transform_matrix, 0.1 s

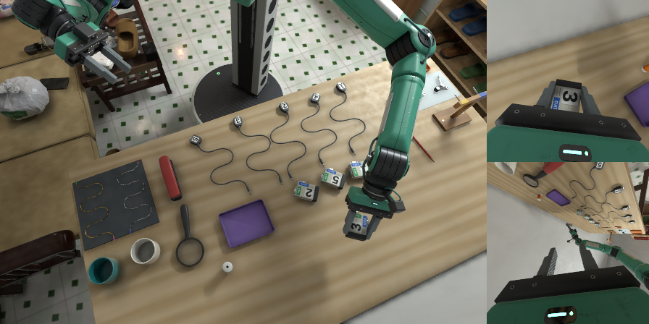R 611 51 343, -2 89 -45, -91 -20 -36, 45. L 568 751 108, 66 20 -72, 33 -95 3, 49. Camera 835 539 869, -33 -20 -92, -54 84 1
right matrix: 0.411 -0.911 -0.019 0.611 -0.406 -0.202 0.891 0.051 -0.816 -0.359 -0.454 0.343; gripper: 0.045
left matrix: 0.673 0.325 0.665 0.568 0.254 -0.945 0.205 0.751 0.695 0.031 -0.718 0.108; gripper: 0.049

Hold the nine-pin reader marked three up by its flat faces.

right matrix: 0.503 -0.864 -0.016 0.610 -0.380 -0.238 0.894 0.065 -0.777 -0.443 -0.448 0.337
left matrix: 0.679 0.163 0.716 0.569 0.143 -0.986 0.089 0.701 0.720 0.043 -0.692 0.131; gripper: 0.039
